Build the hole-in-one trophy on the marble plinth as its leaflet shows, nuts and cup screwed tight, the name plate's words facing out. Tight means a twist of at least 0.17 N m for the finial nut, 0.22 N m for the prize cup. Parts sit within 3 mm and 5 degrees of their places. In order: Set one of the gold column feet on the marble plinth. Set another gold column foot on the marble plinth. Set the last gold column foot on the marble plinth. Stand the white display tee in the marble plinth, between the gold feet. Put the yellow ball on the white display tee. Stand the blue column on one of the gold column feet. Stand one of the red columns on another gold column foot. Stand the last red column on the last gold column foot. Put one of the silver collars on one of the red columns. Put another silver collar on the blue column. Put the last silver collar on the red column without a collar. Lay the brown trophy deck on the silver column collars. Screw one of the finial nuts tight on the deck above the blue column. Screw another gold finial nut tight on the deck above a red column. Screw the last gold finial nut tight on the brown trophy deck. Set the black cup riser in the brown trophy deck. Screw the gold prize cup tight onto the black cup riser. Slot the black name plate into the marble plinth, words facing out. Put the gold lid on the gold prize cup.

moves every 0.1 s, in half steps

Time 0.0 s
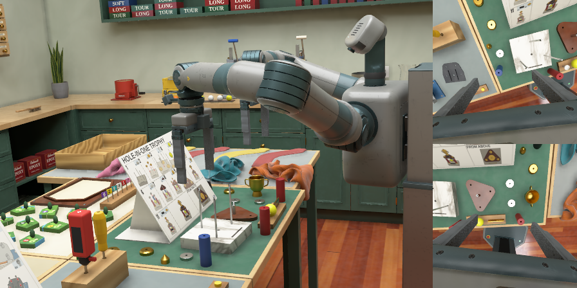C512 R530596700500600500550500587128e562539778 L483596598500600500550500587128e538530533

R502498500 L504498500
R502496500 L504496500
R502490500e498494498 L504488500e496492502
R504480502e498484500 L502478500e496480502
R504468502e498470500 L502466502e496468502
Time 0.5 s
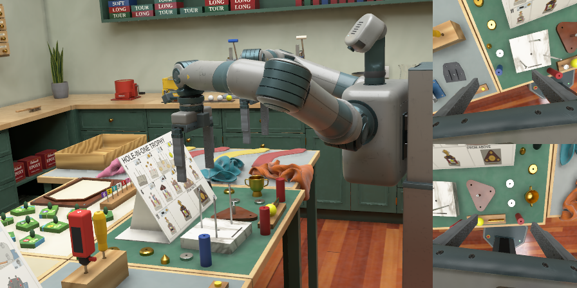C512 R529594700500600500549500587128e562538778 L483594598500600500550500587128e538529533

R504458502e498460500 L502456502e496458502
R504446500e498450498 L504446502e498450502
R502436500e500444498 L504436500e498442504
R502428500e500440496 L504430500e500436504
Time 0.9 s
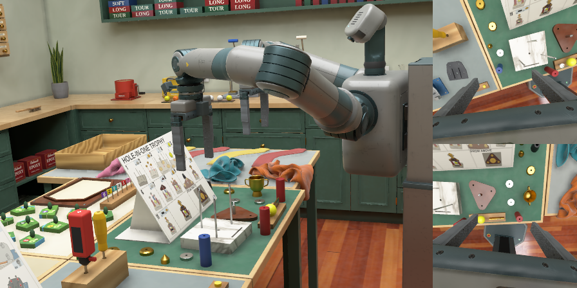C512 R529586700500600500549500587128e563531778 L483586598500600500550500587128e538522534

R502432500e500442498 L502432500e498438504
R504438500e498444498 L502436500e498442502
R504444502e498446498 L502440500e496444502
R504442502e498446498 L502442500e498444502
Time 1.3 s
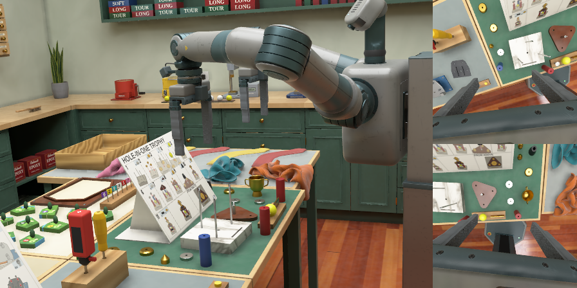C512 R529576700500600500549500587128e563521778 L483576598500600500550500587128e539512534

R504444502e498448498 L504444502e498444502
R504444500e498448498 L504444502e496446502
R504444500e498446498 L504442502e496444502
R502444500e498446498 L504442500e496444502
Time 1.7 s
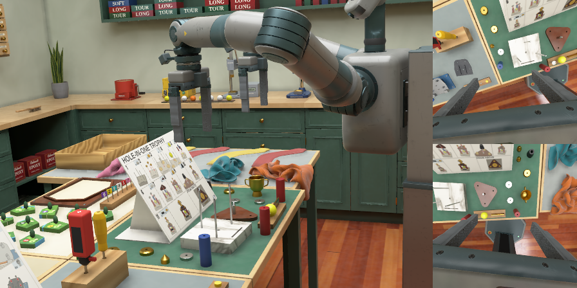C512 R530567700500600500550500587128e563513778 L483567599500600500550500587128e539504534

R502444500e498446498 L504444500e496444502
R502442502e498446498 L504442500e498444502
R504442502e498446498 L504442500e496444502
R504440502e498444498 L502438500e496442502
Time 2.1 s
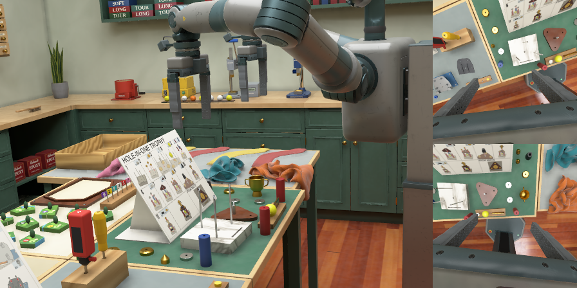C512 R529558700500600500549500587128e563504778 L483558598500600500550500587128e539495534

R504442500e498444500 L502440500e496442502
R504440500e498444498 L502440502e496442502
R504444500e498446498 L504444502e496444502
R504442500e498446498 L504442502e496444502
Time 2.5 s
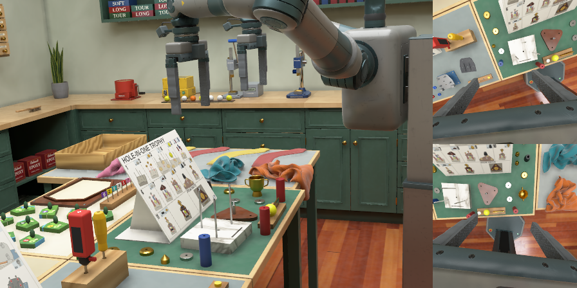C512 R530549700500600500550500587128e563495778 L483549598500600500550500587128e539486534

R502442502e498446498 L504442500e496444502
R502442502e498446498 L504442500e496444502
R502442502e498446498 L504440500e498444502
R504444500e498448498 L504442500e496446502
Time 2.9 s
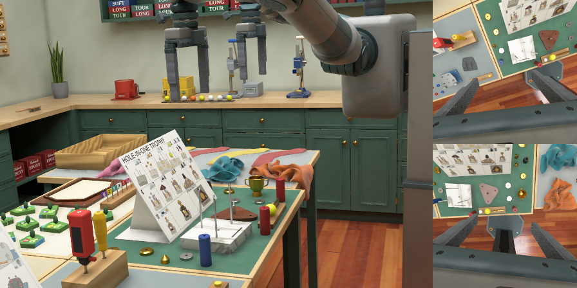C512 R529541700500600500549500587128e563486778 L483541598500600500550500587128e539477534

R504444500e498448498 L504444500e496446502
R504444500e498448498 L504444502e496446502
R504444500e498448498 L504444502e496446502
R504446502e498450498 L504444502e496446502
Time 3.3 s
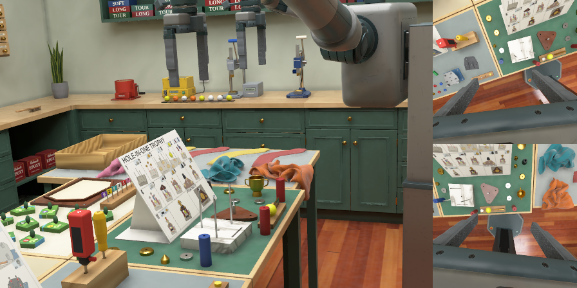C512 R529532700500600500550500587128e563477778 L483532598500600500550500587128e539468534

R504450502e498452500 L504448500e496448502
R504458502e496456500 L504458500e494454500
R504470500e496468500 L504468500e494466500
R504482500 Le494480500
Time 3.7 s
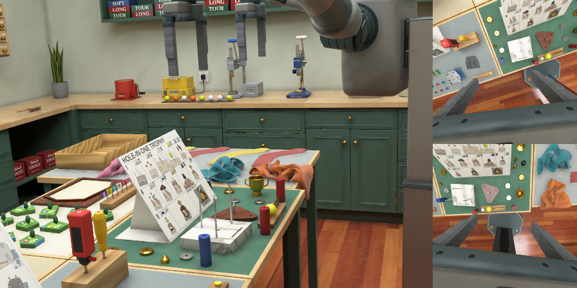C512 R530526700500600500550500587128e563470778 L483526598500600500550500587128e538461533

hold
hold
hold
hold
B501505503
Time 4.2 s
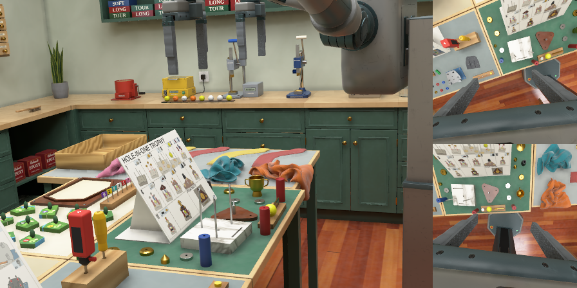C512 R529526700500600500550500587128e562469778 L483525598500600500550500587128e538460533

B504515509
B507527516
B510539522
B512548528
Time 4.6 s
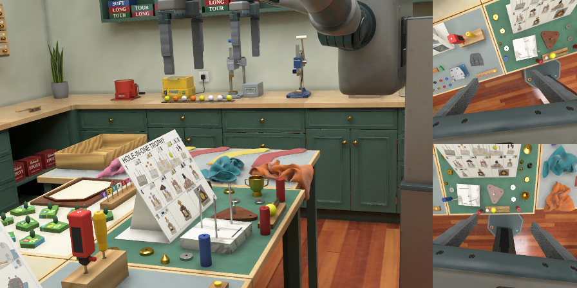C512 R522525690500600499546501589128e551469768 L480525587500600499546501589128e537460523

B514554532
B514556533
B513555532
B512550529
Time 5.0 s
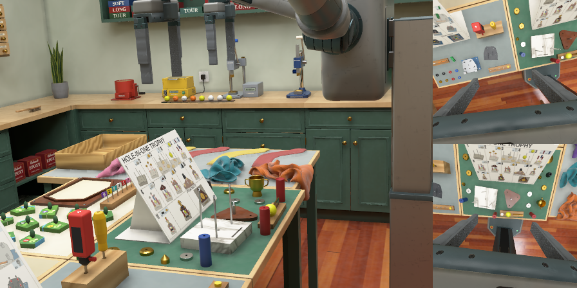C512 R503526661501600500538499593128e526469743 L470526554500600500538500593128e534460497

B510542525
B508532520
B505520513
hold
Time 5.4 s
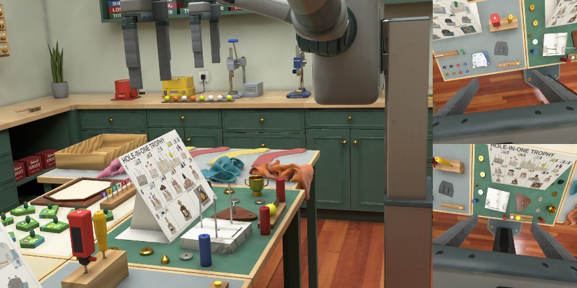C512 R494525643500600501532499595128e512469727 L467526534500600500532500595128e534459482

hold
hold
L504496503
hold
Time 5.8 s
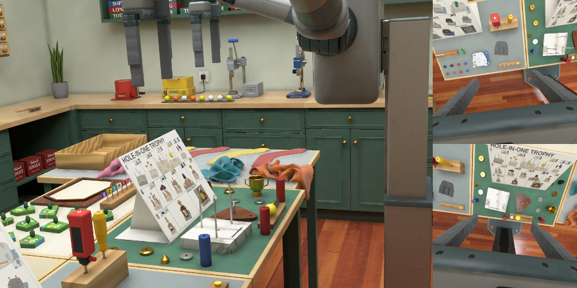C512 R494525645500600500532500595128e512469726 L468525536500600500532500595128e534460481

hold
hold
hold
hold
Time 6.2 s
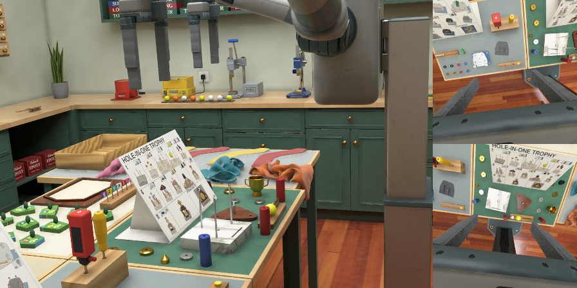C512 R493526642500600500532500595128e511469726 L467526534500600500532500595128e534460481

hold
hold
hold
hold
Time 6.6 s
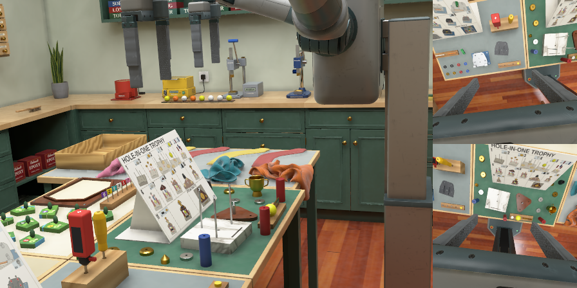C512 R494525643500600500532500595128e511469726 L468525535500600500532500595128e534460481

R504478503500500500460
R505460515500500500460
R509470550500500500460
R512502590500500500474
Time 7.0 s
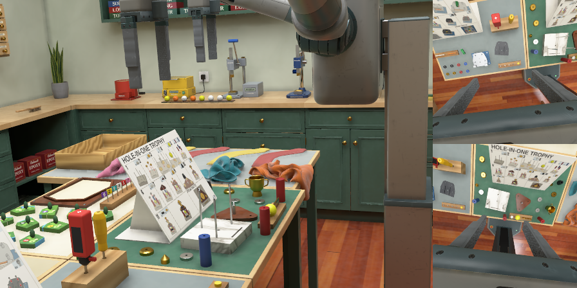C512 R494521645500600500532500595088e513467727 L467525534500600500532500595128e534460481

R514548621
R514582635
R515604637e552580624
R516612635
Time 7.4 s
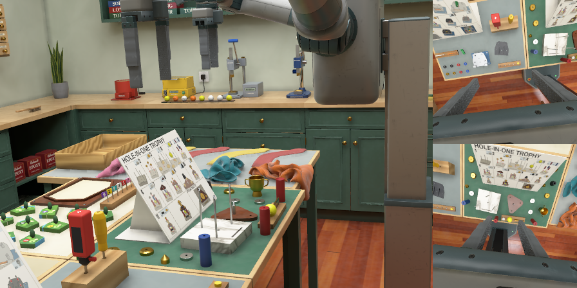C512 R495532664500600500532500595062e519476745 L468525535500600500532500595128e534460481

R518612634
R518614632
R518614634
R517614635
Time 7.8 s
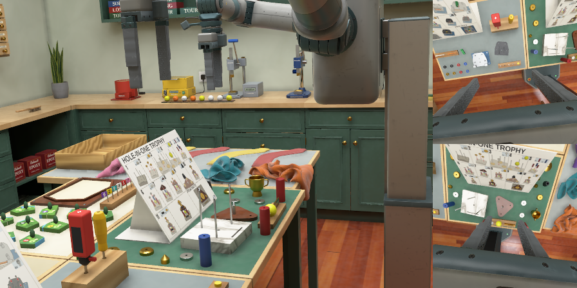C512 R497550685500600500532500595062e531490763 L468525534500600500532500595128e534460481

R516614635e599574592
R516614635
R516614635
R516614635
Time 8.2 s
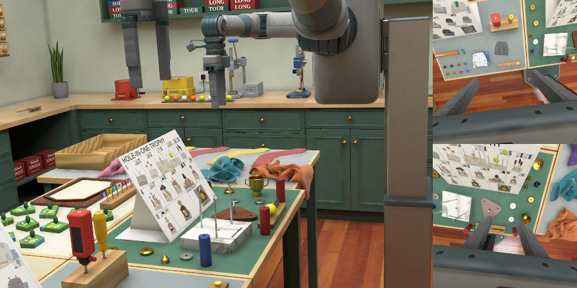C512 R499568706501600500532500595062e547502777 L468525535500600500532500595128e534460481

R516616633
R516618631
R515624625
R515632617
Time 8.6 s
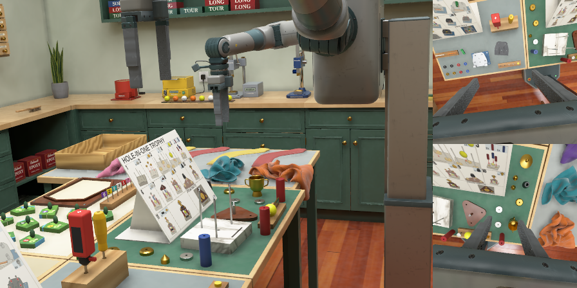C512 R501587727501600499532500595062e563512785 L468525535500600500532500595128e534460481

R512642600e558554517
R511652583e539554507
R507662560
R506666542
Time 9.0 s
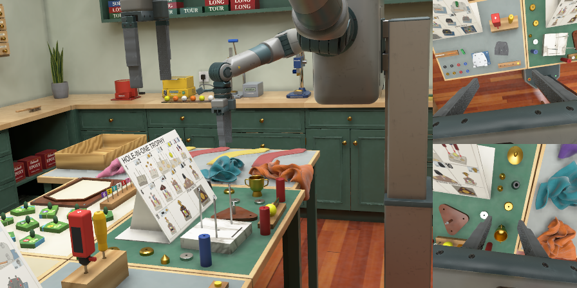C512 R503610741501600500532500595062e570521787 L468525535500600500532500595128e534460481

R504664523
R502652511
R502620502
R500584498
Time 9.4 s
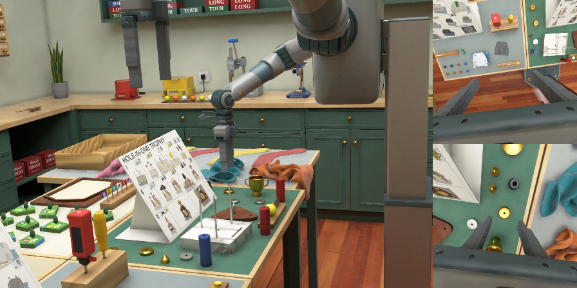C512 R503635745501600500532500595062e569532784 L467525535500600500532500595128e534460481

R502546498
R502522498
hold
hold
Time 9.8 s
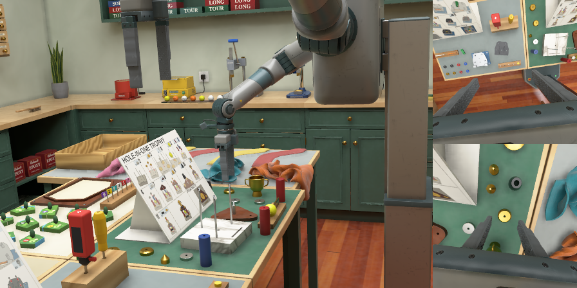C512 R503641744501600500532500595062e568535783 L468525535500600500532500595128e534460481

hold
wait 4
R504496501
hold
hold
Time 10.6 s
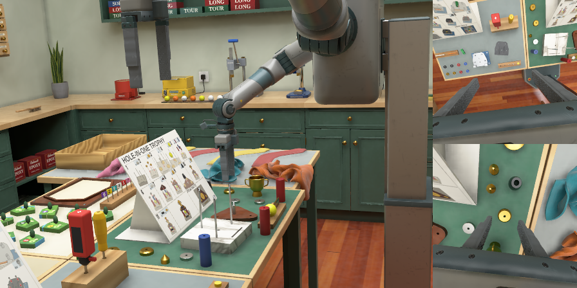C512 R503641744500600500532500595062e569535783 L468525535500600500532500595128e534460481

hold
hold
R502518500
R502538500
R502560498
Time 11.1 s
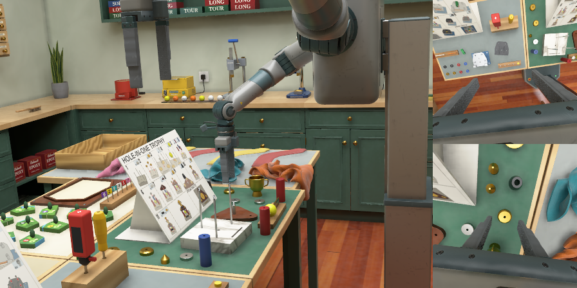C512 R503644744501600500532500595062e568536782 L468525535500600500532500595128e534460481

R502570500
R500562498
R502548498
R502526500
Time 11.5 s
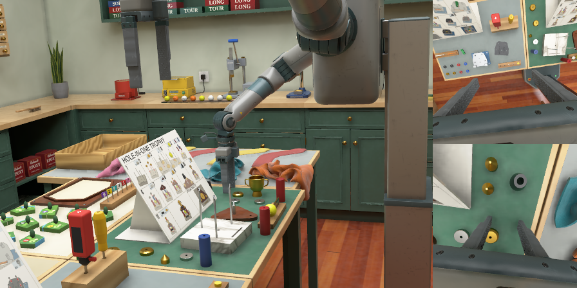C512 R503654744501600500532500595062e567542780 L467525535500600500532500595128e534460481

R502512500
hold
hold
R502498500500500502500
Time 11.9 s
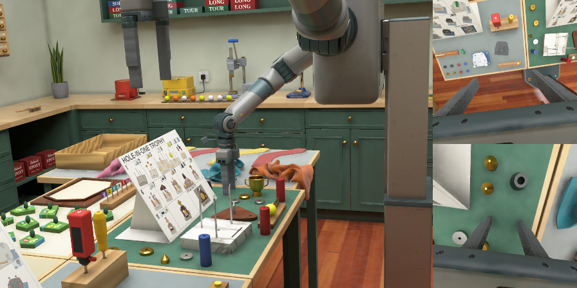C512 R503655744500600500532500595062e566543779 L468525535500600500532500595128e534460481

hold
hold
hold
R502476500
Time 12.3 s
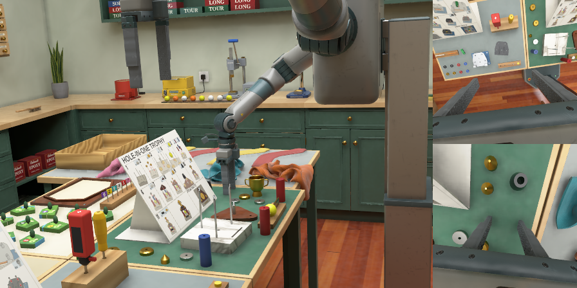C512 R503655744500600500532500595062e567543779 L468525535500600500532500595128e534460481

R502450498500506500500
R508410491500532500500e512454523
R518386481500562500500
R526396472500594500500
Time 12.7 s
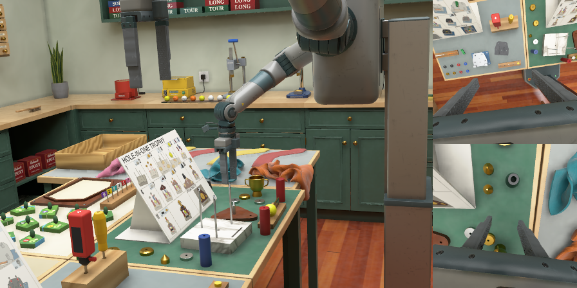C512 R504642742499600500549500587062e569537782 L467525535500600500532500595128e534460481

R531422463498616500500
R534450460498628500500
R534466460498634498500
R534472458498638498500
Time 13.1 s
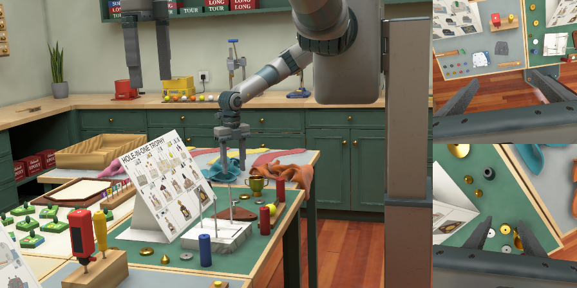C512 R509633736500600500593500536062e573536784 L468525535500600500532500595128e534460481

R534474458500640500500
R535476456500642500500e515522497
R534480458500642500500e513522496
R532510461500630500500
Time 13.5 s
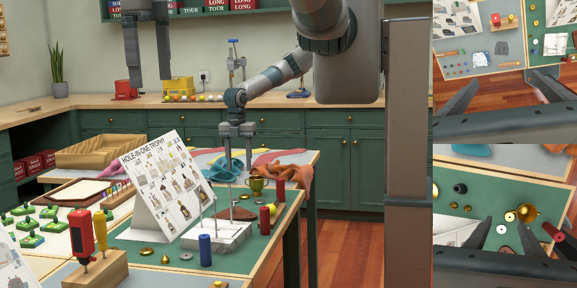C512 R514630729500600500592500461062e576540784 L468525535500600500532500595128e534460481

R529548467500612500500
R521570475500578500500
R513570486500546500500
R507548495
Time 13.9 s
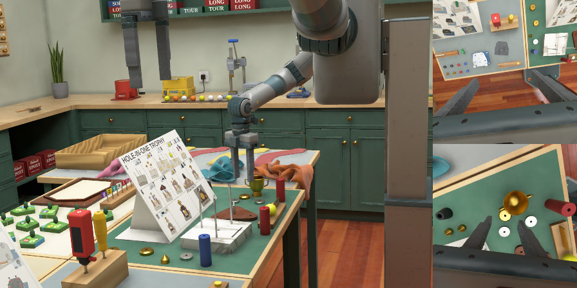C512 R517639726500600500567500426062e577547781 L467525535500600500532500595128e534460481

hold
hold
hold
hold
R500516500
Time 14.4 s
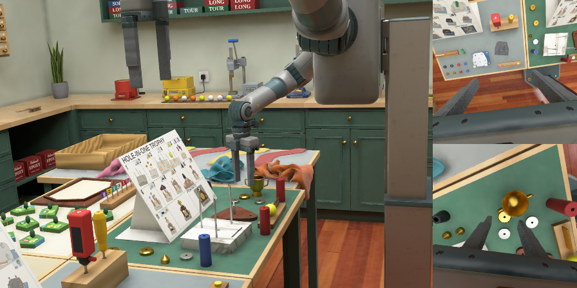C512 R517641726500600500566500425062e578549780 L468525535500600500532500595128e534460481

R500536500
R500558500
R502568500
R502562500500500502500
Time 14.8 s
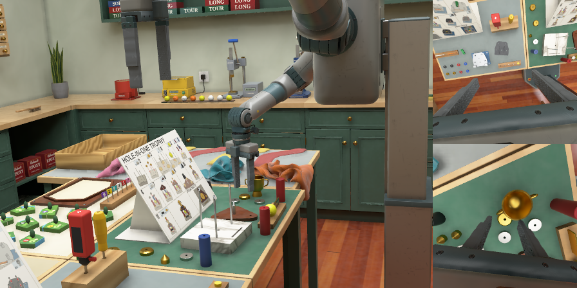C512 R517649726500600500566500425062e577552778 L468525535500600500532500595128e534460481

R502548500
R502528500
hold
hold
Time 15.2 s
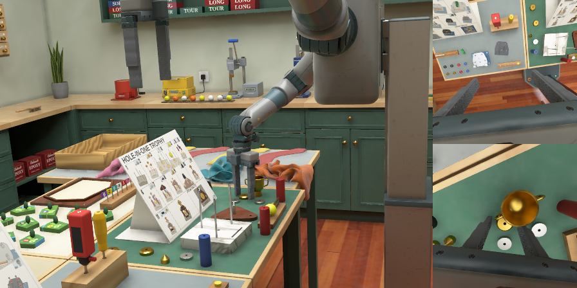C512 R517655725500600500566500425062e577555777 L468525535500600500532500595128e534460481

hold
hold
R502498500500500500460
R502498500500500500460
R502498500500500500460
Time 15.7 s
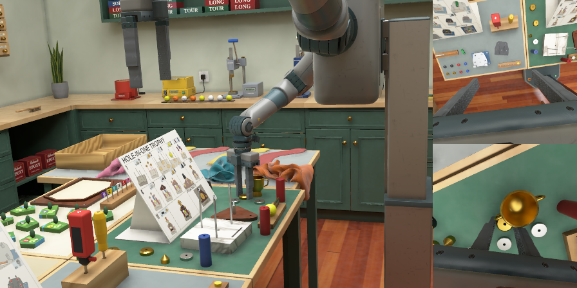C512 R517655725500600500566500425041e577555777 L468525535500600500532500595128e534460481

R502500500500500500490
R502486500500500500490
R500466500500500500490
R498428491500494500500
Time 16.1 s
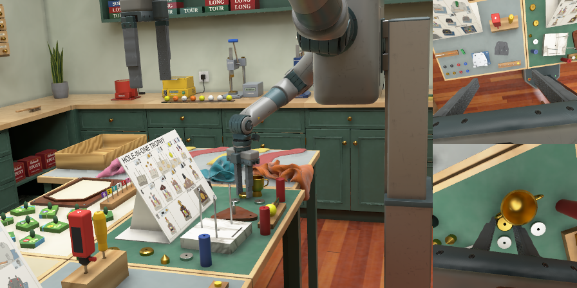C512 R517653725500600500566500425041e577555777 L468525535500600500532500595128e534460481

R492390478500486500500e478452518
R483368450498468500500
R470368419498448500500
R460388389500430498500
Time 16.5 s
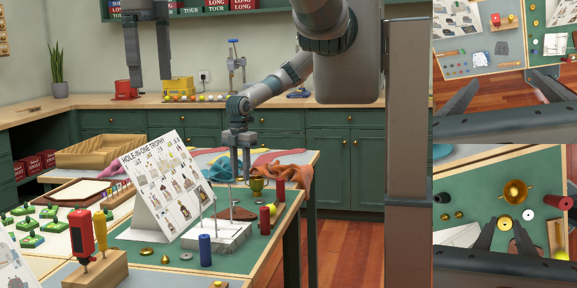C512 R514633717499600499579500439041e573548779 L468525535500600500532500595128e534460481

R451412369500418498500
R449432360500412498500
R447442358500410500500
R448446356500408500500e360482411
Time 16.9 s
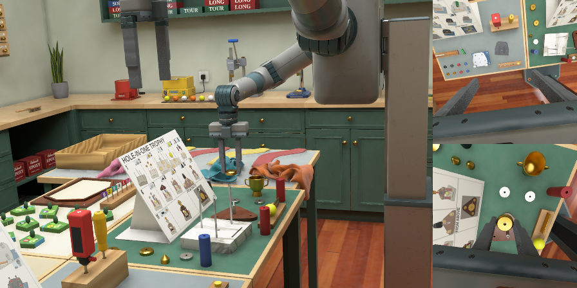C512 R505622695500600500598500482041e552546770 L467525535500600500532500595128e534460481

R447448356500408500500e361474403
R447448356500408502500
R447448356500410500500
R447446356498410502500
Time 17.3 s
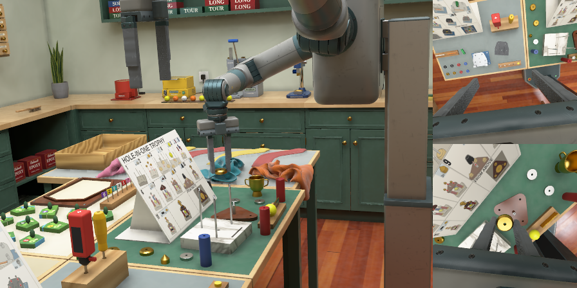C512 R497614673500600500595500531041e531542754 L467525535500600500532500595128e534460481

R446446356498410500500
R447446356498408502500
R447448356500408502500
R450464363500412502500
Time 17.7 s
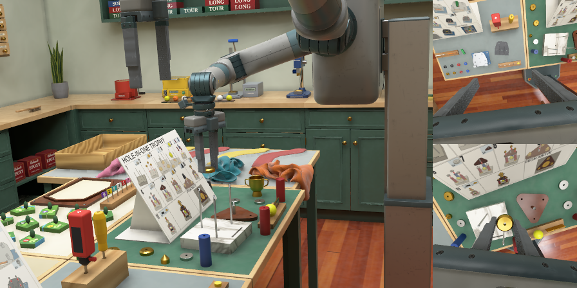C512 R488606650500600500568500573041e514536734 L467525535500600500532500595128e534460481

R454494374500422502500
R465522404498440502500
R480540441498462502500
R493540474
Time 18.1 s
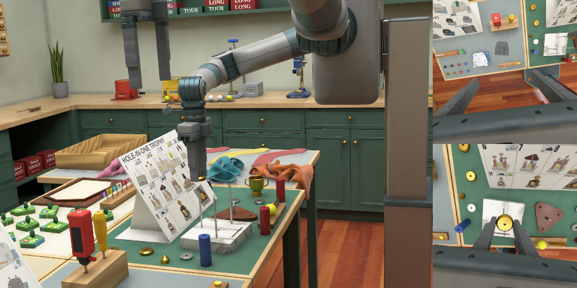C512 R482609634500600500541500591041e507533717 L467525534500600500532500595128e534460481

hold
R502512500
hold
hold
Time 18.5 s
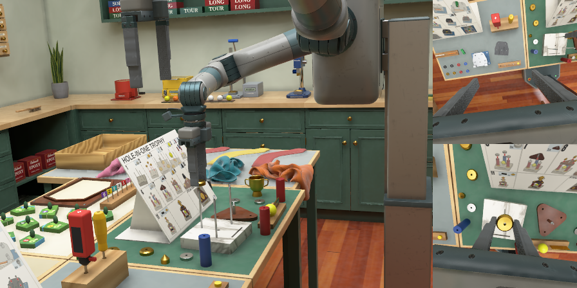C512 R482612634500600499540501592041e507535716 L468525535500600500532500595128e534460481

hold
hold
R504502501502500500500
R504506499
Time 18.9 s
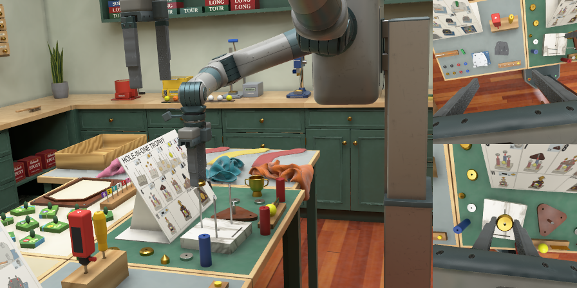C512 R482612634500600500540500592041e507536716 L467525535500600500532500595128e534460481

R504510499
R502512498
R502510500
R502510502
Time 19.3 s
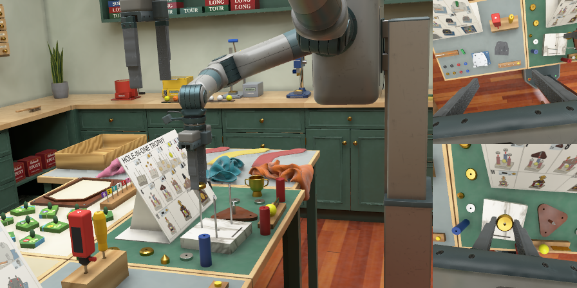C512 R482614634500600500540500592041e507536714 L467525535500600500532500595128e534460481

R504506503
hold
hold
hold
R502514500
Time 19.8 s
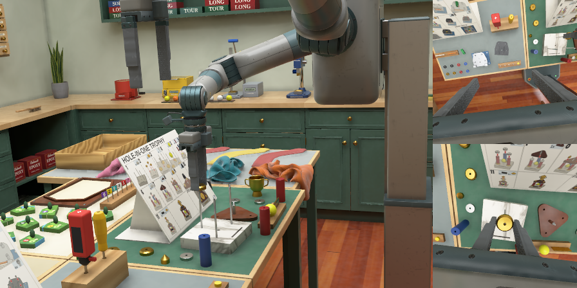C512 R482615634500600500540500592041e507537715 L468525535500600500532500595128e534460481

R502534500
R502566500
R502590502
R504610501
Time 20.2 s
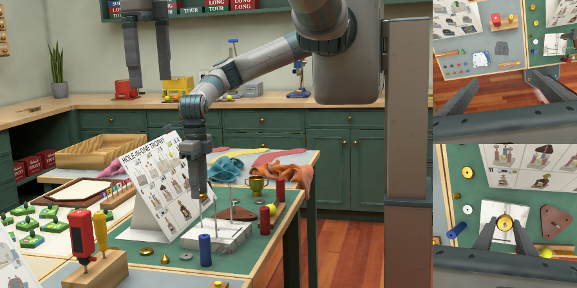C512 R482623634500600500540500592041e508541713 L468525535500600500532500595128e534460481

R504616501
R504606501
R502588502
R502562500
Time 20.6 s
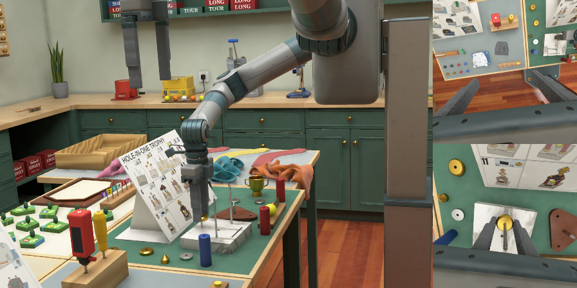C512 R482641634500600500540500592041e512551710 L467525535500600500532500595128e534460481

R504542503
R502522500
hold
hold
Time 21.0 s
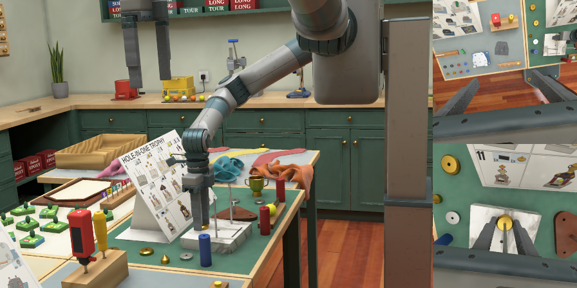C512 R482646634500600500540500592041e513554709 L468525535500600500532500595128e534460481

hold
R504498501500500500521
hold
hold
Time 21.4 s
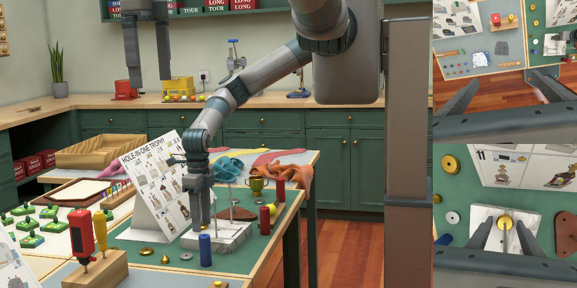C512 R482646634500600500540500592062e513554709 L467525535500600500532500595128e534460481

R502498502
R502496502
R502478502
R502454500
R500414500500498500500
